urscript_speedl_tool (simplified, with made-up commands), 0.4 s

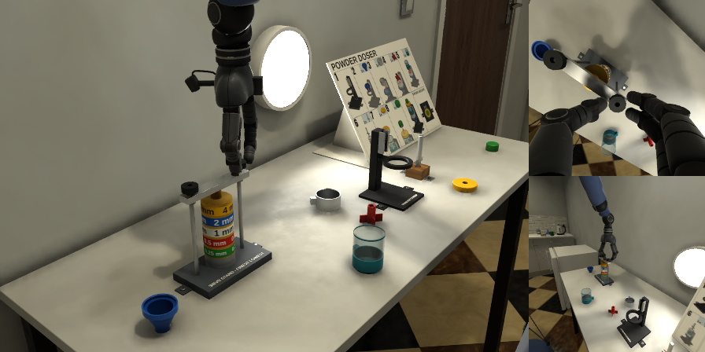R -58 395 964, 0 100 1, 15 -1 99, 31, tips 0 -27 177, 15 25 178, -15 26 178. Base. Camera 604, -1 41 91, 100 2 0

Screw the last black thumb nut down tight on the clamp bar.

speedl(in_tool([-0.002, -0.001, 0.001, 0.00, 0.00, -1.27]), a=5)
rq_move(226)
set_thumb([0.000, 0.017, -0.006])
set_index([0.000, -0.014, -0.005])
set_middle([0.000, -0.013, -0.004])
set_base([0.000, 0.000, 0.000])
